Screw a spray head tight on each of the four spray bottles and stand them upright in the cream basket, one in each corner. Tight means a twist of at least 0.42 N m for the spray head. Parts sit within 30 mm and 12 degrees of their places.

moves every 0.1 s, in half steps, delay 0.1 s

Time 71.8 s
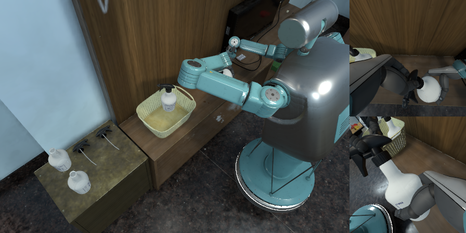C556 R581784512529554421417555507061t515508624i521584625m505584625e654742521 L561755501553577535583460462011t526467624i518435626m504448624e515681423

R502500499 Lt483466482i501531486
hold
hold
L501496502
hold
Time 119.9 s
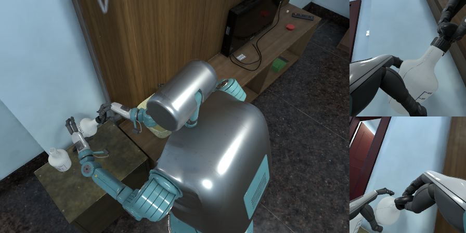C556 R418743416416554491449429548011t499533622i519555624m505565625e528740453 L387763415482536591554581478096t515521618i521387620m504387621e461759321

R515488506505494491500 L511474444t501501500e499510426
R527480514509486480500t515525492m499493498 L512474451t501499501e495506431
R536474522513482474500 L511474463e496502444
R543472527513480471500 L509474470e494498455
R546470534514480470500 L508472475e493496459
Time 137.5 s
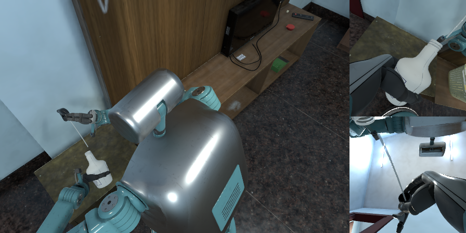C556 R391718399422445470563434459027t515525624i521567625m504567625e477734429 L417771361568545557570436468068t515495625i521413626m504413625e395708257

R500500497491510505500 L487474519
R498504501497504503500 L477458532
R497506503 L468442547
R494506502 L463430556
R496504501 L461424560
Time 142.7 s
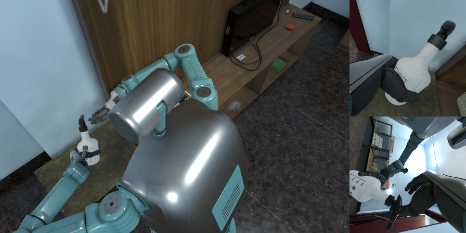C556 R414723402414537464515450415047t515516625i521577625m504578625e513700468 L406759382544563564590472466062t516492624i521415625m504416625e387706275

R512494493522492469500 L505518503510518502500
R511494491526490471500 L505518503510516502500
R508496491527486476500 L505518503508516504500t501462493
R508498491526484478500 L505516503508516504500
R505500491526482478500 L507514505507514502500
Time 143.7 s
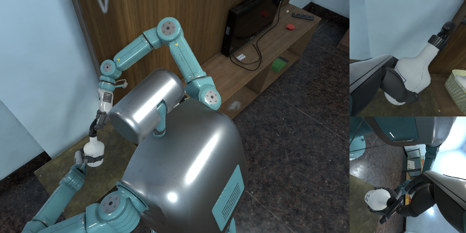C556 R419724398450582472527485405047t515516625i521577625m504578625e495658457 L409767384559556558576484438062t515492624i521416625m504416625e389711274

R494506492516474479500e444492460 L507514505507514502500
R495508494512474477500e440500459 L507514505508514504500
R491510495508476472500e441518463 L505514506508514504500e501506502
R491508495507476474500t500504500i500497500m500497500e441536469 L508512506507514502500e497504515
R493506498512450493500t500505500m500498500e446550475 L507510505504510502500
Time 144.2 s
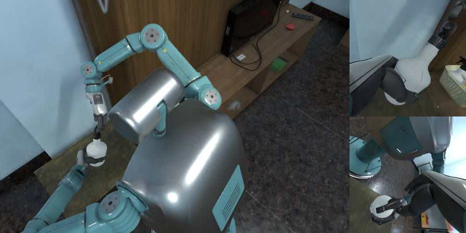C556 R419726396476593474547488412047t515516625i521577625m504578625e480657446 L411771385565554554568491427062t515492624i521416625m504416625e389713277

R497502500517418514500t501517497i500490498m500495498
R500500500520404525500t500501500i500499500m500499500 L500498500500500500500
R500498497520400528500t500512497i500492498m500494499
R500500500520400528500t499495501i500502501m500499501
R500500500520400528500
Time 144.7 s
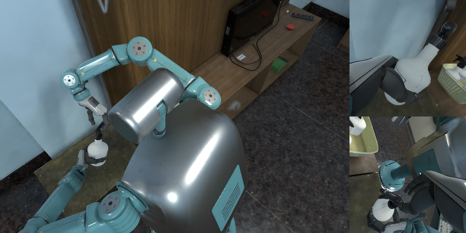C556 R418727396482595474595510470027t516528623i521568624m504572625e467663435 L412772386566554552566492425062t515492624i521416625m504416625e388713278

R502500499520400528500
R502500499520400528500
R500500500520400528500
R500500500520400528500e518460493
R500500500519402526500
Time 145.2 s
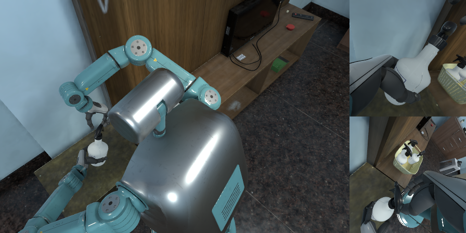C556 R418727396482595474574531560036t515522624i521572625m504572625e466656428 L412772386566554552566492425062t515492624i521416625m504416625e388713278

R500498500519402526500
R498500501520402528500
R500500500520400528500
R500500500519400526500
R500500500517402527500e543510558
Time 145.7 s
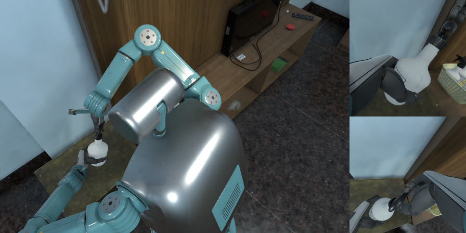C556 R418727396482595474486524596036t515522624i521572625m504572625e474649432 L412772386566554552566492425062t515492624i521416625m504416625e388713278

R500500500518402529500
R500500500518400529500
R498498501520400528500
R500500503517408524500
R501500502511442517500e539514532
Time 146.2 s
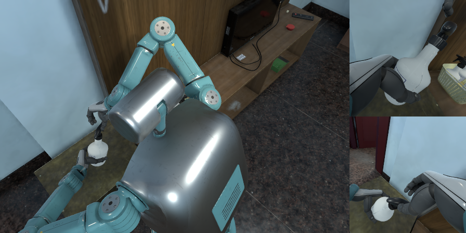C556 R418727396482595474412496547036t515522624i521572625m504572625e488653449 L412772386566554552566492425062t515492624i521416625m504416625e388713278

hold
hold
hold
R499516498496508498500
R497532497494516499500t500503500i500497500m500497500
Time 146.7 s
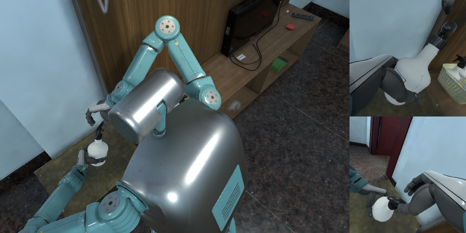C556 R418727396482595474406490532036t515522624i521572625m504572625e493654453 L412771386566554552566492425062t515492624i521416625m504416625e388713278

R495542494496512498500t500505500i500495500m500495500
R494540489t500505500i500495500m500495500
R494526492500502500500t500504500i500494500m500495500
R497510497500506500500t500504500i500494500m500495500
R500502500494528492500t500504500i501494500m500495500 L500500500501494502500
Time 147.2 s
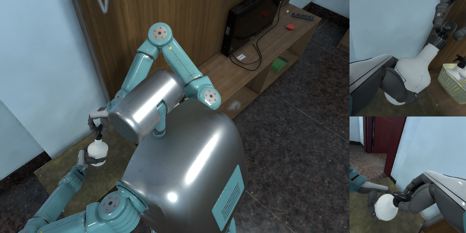C556 R417736394481594473408492539023t515527624i521565626m504566625e486662453 L412772386566554552566492425062t515492624i521416625m504416625e388713278

R500500500487556485500t500504500i501494500m500495500 L500500500504486505500
R500500500484578477500t500499500i500494500m500499500e448486449 L502500499505480506500
R502500499481592474500 L500500497505476506500t504462492
R500500497480598472500t502516495i499492496m500494497 L499498498505474506500
R500500497479600471500t504532489i499484493m501489496 L500500500506474508500
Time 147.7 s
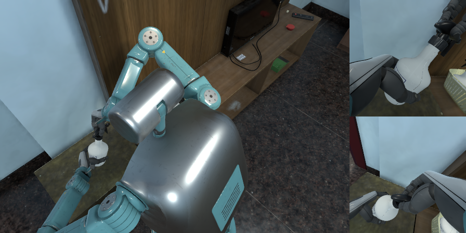C556 R417736394480594473450514585020t514527625i521558626m504564626e477660444 L412772386555555563577497436062t514492624i521416625m504416625e394722272

R500500497480598470500t506540482i499478489m501485494e458510455 L501500502506474508500
R502500499480598470500i498477489 L500500500505474506500
R502500499480598472500i499476489 L500500500505474506500
R500500497480598472500 L502502499505474506500
R499500498480598472500 L503502500505474506500
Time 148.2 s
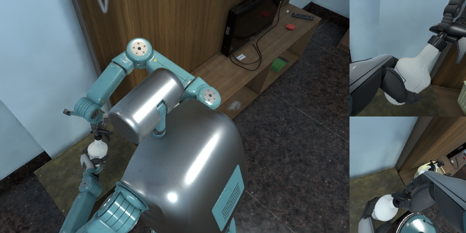C556 R417736394480594473542533585015t515531624i524558625m505563626e466665434 L411771386534554577590506456062t515493624i521416625m504416625e405735268

R499500498480598472500 L503500500505476506500
R500500500478598474500e491530502 L501500502506476508500
R498500501478598474500 L500500500506474508500e536534509
R498500501480598472500 L502500499505474506500
R498500501479598471500 L503502500505476506500
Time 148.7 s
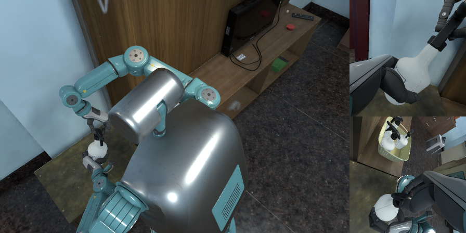C556 R417736394480594473597523510015t515531624i524558625m505563626e463673433 L410771387511552585597514479062t515492624i521416625m504416625e415745269

R498500501478598474500 L503500500506476508500
R498502501480598472500e539518551 L501500502506474508500
R498502501480598472500 L501500502505474506500
R500500503480598472500 L502500499505474506500
R501502502480598472500 L502500499505474509500t504462493
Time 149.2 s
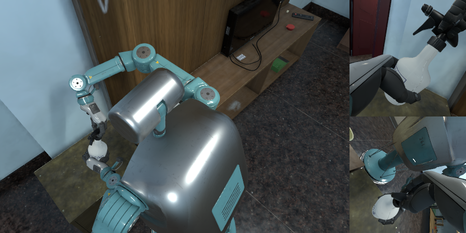C556 R416736394481594473567493427015t515531624i524558625m505563626e470680444 L409771387488548587598520502062t515492624i521416625m504416625e426753274

R501502502480598472500 L500500500506476508500
R501502502480598472500 L501500502506476508500e531518529
R501502502480600472500t506537482m500485493 L501500502505474506500
R501502502481600474500e566460534 L502500499505474506500
R503500500480598475500 L502500499505474506500
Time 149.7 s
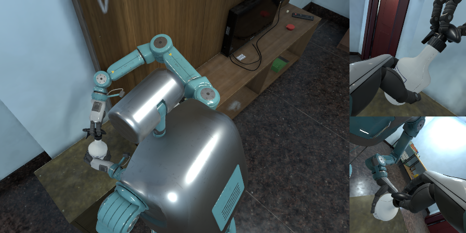C556 R416737394481594473478469407015t515531624i524558625m505562626e487680459 L409771387465542584593526526062t515493624i521416625m504416625e436759281

R503500497478598474500 L500500500505476506500
R503500497480598472500 L500500500505476506500
R503498497480598472500 L500500500505474506500
R504498502481596474500e471406433 L501500502505474506500
R504500505483586476500e474442446 L501502502505478506500
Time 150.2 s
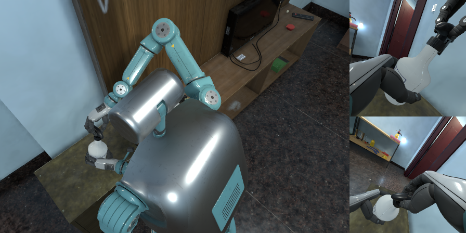C556 R416736393480594472409472469015t512531624i524557625m506564626e491656454 L408771386444535575582530548062t516493624i521416625m504416625e446763290

R505502503487574477500t512537483m499482492e477470462 L500502500504482505500
R504502502490558482500t516537483i496480490m498480491e481488477 L499502498503484503500
R504500502494542487500t519537482i496482490e487494487 L499500498503488503500t504463494i499524497
R504500502495528491500t522537482m499479490 L499500498503490503500
R503500500498516494500e495502497 L496502498
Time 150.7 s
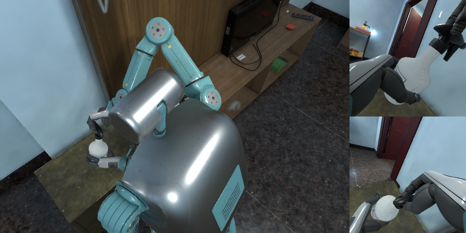C556 R417737394480594473404486523014t504531623i521555624m505566626e486650446 L408771386434531568575532558059t514492624i522418625m505418625e450763297

R500498500499508496500t523538482i499482491m500480491 Lt506467495i499521497m499509498
Re501510507 Lt506469495i499520497
R500500500499504498500 Lt506470496i499519497
R501500502t524538481i497481491m498479491e502510509 L500500500502496499500t506471496
Re500506503 Li499518498m500508498
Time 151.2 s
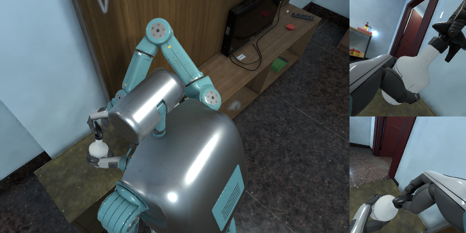C556 R417737394480594472405488528014t506531623i523555624m507566626e486652447 L408771386433530567574532559057t514491624i522418625m504419625e451763298

Rt524539480m498478490 L499500498
Lt506472497i498517498
Rt524539480i495482490m499479491
R501500502502500499500t518531487i496485492m500485494 Lt507473497
R501500502508476506500t508511498i498495498m500495498e516524526 Li499516498m499507498
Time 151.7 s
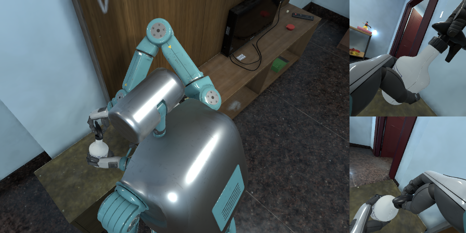C556 R417737394481594472404488526014t506531623i524553624m504566627e486653448 L408771386433531568574532559058t514491624i522418625m504419625e451763298

R500500503513448515500t500499500i499501500m500501500 Lt507474498m499507499
R500500503514434520500t499499500i499502500 Li499515499
R500500500514430520500t507508500i497499500m500496499
R502500499514436517500t509518496i495492497m500492497
R503500500513444515500t508526492i495484494m500490496 Lt505475498m500506499
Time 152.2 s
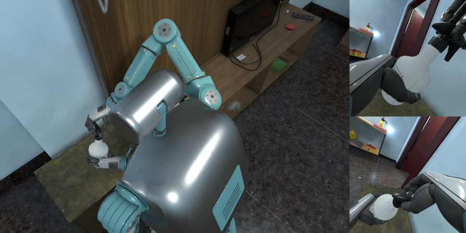C556 R417737394481594473407474475017t510530624i524559626m504565626e492659455 L408771386431530566573532561059t516491624i522417625m504418625e451763299

R503502500510458512500t505528490i496479491m500491496
R501502502506472508500t503527490i497478491m500493498 L500500500500500500500t504481499i499512499m500505499
R500500500503486503500t502527490i499477490m500495498 Lt501494500i500504500m500502500
Ri502476490 Lt501500500i500499500m500499500
Lt500501500i500499500m500499500
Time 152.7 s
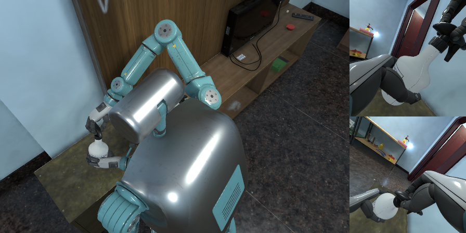C556 R417737394481594473420469449015t512531625i520561626m504561625e493661457 L408771386431530566572533561061t516493624i522416625m504418625e451763299

Rt500527489i496479491 Lt500501500i500499500m500498500
R502500499500498500500t498529488i490484493 Lt500501500i500500501m500498500
Lt500503501i500496501m500493500
Rt503527490i499479491 Lt500509500i500491500m500487499
Lt500514499i499485499m500484500
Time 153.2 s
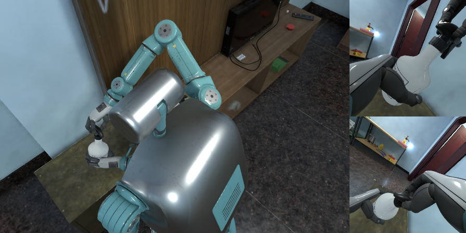C556 R417737394481594473420469449014t507532624i521559626m503564625e493661457 L408771386431530566572532561074t516499624i522409625m503411626e451763299

Rt506525491i497482492m501491497 L500500500t500518496i499484498m501485500
Rt508526491i493489496 Lt499515496i500492499
Lt499509496
R500500500501494502500t510526491i496486494 Lt500508496i500498499m500495498
R500500500509460511500i497483492 Lt500506496i500492495m500490495
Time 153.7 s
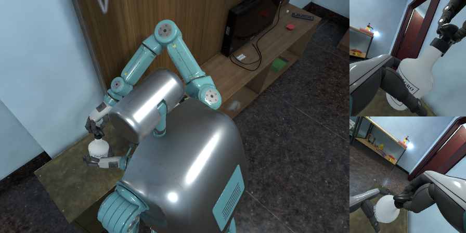C556 R417737394481594473420469448012t504533623i523556626m504565626e493661457 L408771386431530566573532561096t515522619i521393624m504394625e451763299

R500500500516424523500 Lt499505495i500490494m500490494
R500500500520406528500e469536497 Lt497502497i500490494
R500500500519410526500t512525491 L503500497t500500499i500493495
R500502500511444514500 L517492483t502496502i500494496
R503494500505478503500 L533484468i500495496
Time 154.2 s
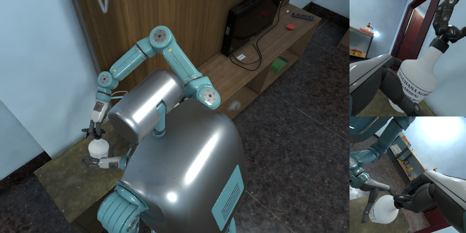C556 R417737394480594473478469408012t504533623i523555625m505565626e488668456 L408771386431530566573532561096t514526615i521386621m504383619e451764299

R507474505510492500500 L541482456500498497500i500496496e516498463
R507450512517490499500 L537486454501496494500i500496497e517496468
R517430517525488495500 L518494462499494496500i500500498
R526422523526488491500t513525491e520426474 L494500471499494498500
R542430523526490484500e528448487 L470498470501496502500
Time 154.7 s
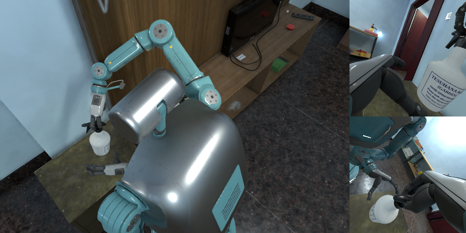C556 R420725398484598485489483402012t504533623i523555625m505565626e488657452 L416767375430532564572530563096t516522617i521384618m504383619e455763290

R555446522522494479500e529468497 L457492463
R555474514515498480500e528488508 L461484459501500504500
R546500506510500484500e519500510 L475480461499502506500
R528508503e510506510 L488486476
hold
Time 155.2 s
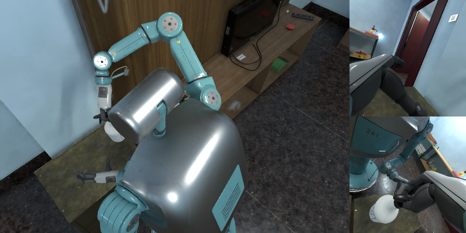C556 R433717402499600500491500400012t505533623i524556625m505565626e495650452 L408764365430530564571532563096t516522617i521384618m504383619e450762281

R502500499499500498500t513526491
L500500500
hold
hold
hold
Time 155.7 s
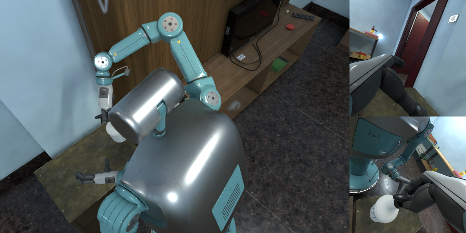C556 R434717402500600500491500400013t506533623i524556625m505564626e495650452 L408764365429530564571532563096t516522617i521384618m504383619e449761279

B499499499
B495493493
B488482481
B479470467
Rt513526491m499492497 B471462457
B468458452
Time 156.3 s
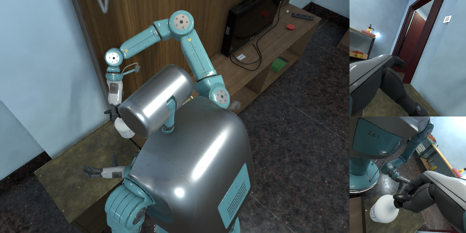C556 R446718410500600500486500401013t506533623i524556625m505564626e511650457 L418764374433530568574532559096t516522617i521384618m504383619e455761287

B469458453
B473463459
B480473470
B489486484
Ri496481491m501493498
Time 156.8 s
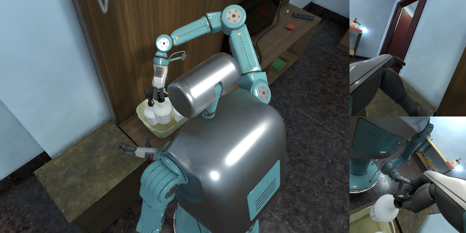C556 R487717429500600500470500405013t507533624i524557626m503564626e558650464 L454763398445530578583532546096t516522617i521384618m504383619e475761306

hold
hold
hold
Rt511526491i497479490
hold
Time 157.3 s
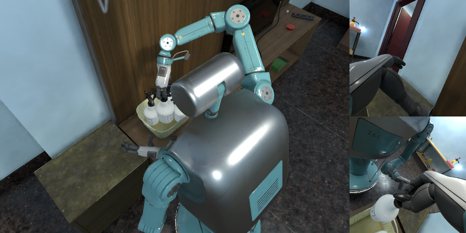C556 R488717429500600500469500405014t507533624i522558626m504564626e559650464 L455764399445530578583532546096t516522617i521384618m504383619e476761306

Ri495482492
Rt510527490i491490495
hold
Ri495483492
Rt509525491i496478490
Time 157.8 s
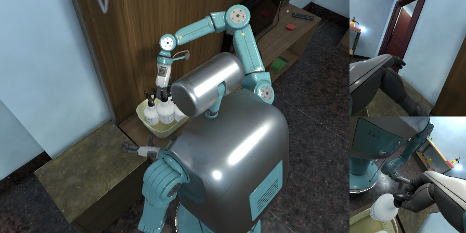C556 R488717429500600500469500405014t508533624i523559626m504564626e560650464 L455764399446530578583532546096t516522617i521384618m504383619e476761306

hold
Ri493483492m500492497
Ri491488495
Rt510526491i493486494
Ri496480491
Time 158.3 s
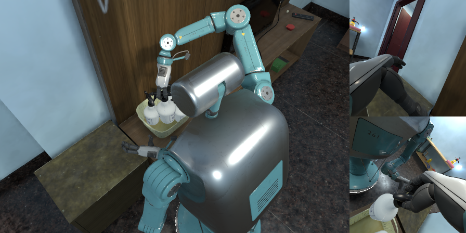C556 R488717429500600500469500405013t507533624i523558626m503564626e560650464 L455764399446530578583532546096t516522617i521384618m504383619e476761306

hold
R500502503
R499520521498500504500i498477490m500494498
R497542541496500508500
R498564548498500510500i497479490
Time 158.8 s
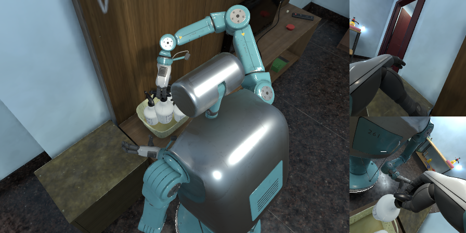C556 R488719431499600499469499405013t507532624i522558626m503563626e560652465 L455764399446530578583532546096t516522617i521384618m504383619e476761306

R497576541498500510500i495484492
R498584523i493487494
R499588508
R500586500501500502500i494484492
R500580500i496481491
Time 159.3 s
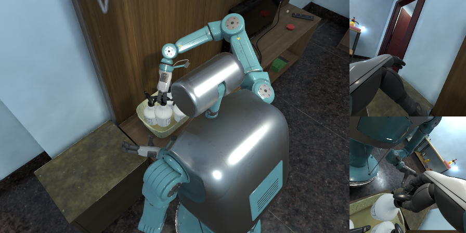C556 R487740439493600497469495405013t507533624i524557625m503564626e559665471 L455764399446530578583532546096t516522617i521384618m504383619e476761306

R500570500t510525491i497479490
R500558500
R502546499i494483492
R500536500t510526490i492489495m501492497
R500528500i493486493
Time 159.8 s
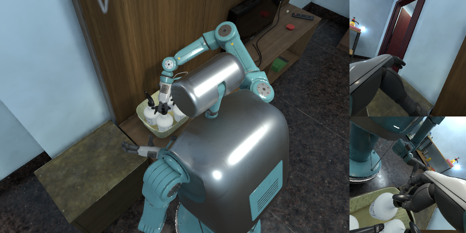C556 R487757439493600497469495405013t507532624i527555624m503565626e556675472 L455764399446530578583532546096t516522617i521384618m504383619e476761306

R500522500t511525491i497480491m501493497
R500512500
Rt508519494i499483493m500495498
Rt503507499i500494498m500499500
R500498500t501500500i501500500m500501500
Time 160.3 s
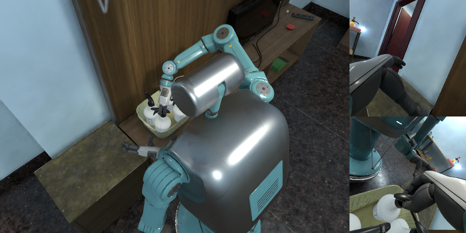C556 R487762439492600498469495405013t506533623i521559625m503564626e555678473 L455764399446530578583532546096t516522617i521384618m504383619e476761306

Rt501499500i501502500m500502500
Rt501499500i500502500m500502500
Rt501498500i500502500m500503500
Rt502495500i500506500m500505500
Rt506489500i500512499m500509499
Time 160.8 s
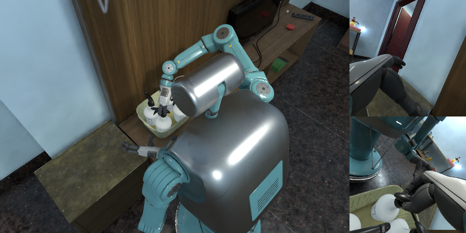C556 R487762439492600498469495405019t506530624i522562626m503567626e555678473 L455764399446530578583532546096t516522617i521384618m504383619e476761306

Rt506492500i500510499m501505499
Rt505496501i499505500m501501500
Rt503499500
R499500498t502500500m500499500
hold
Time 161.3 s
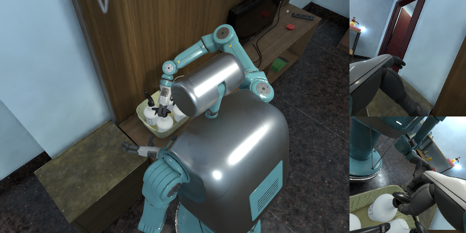C556 R487762439492600498469495405037t513521624i521573625m504573626e555678473 L455764399446530578583532546096t516522617i521384618m504383619e476761306

Rt501500500
hold
hold
R500472500
R504444502498500501500
R522430505489496506500
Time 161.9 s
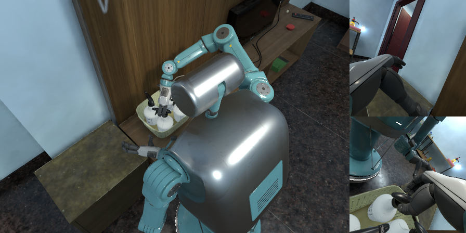C556 R487760439492600497469495405036t515521624i521572625m504572625e555677472 L455764399446530578583532546096t516522617i521384618m504383619e476761306

R546434506479492509500
R571446504479492509500e587492512
R586454497485494507500e598488505
R591460482e598494500
R588466469499500498500e599500494
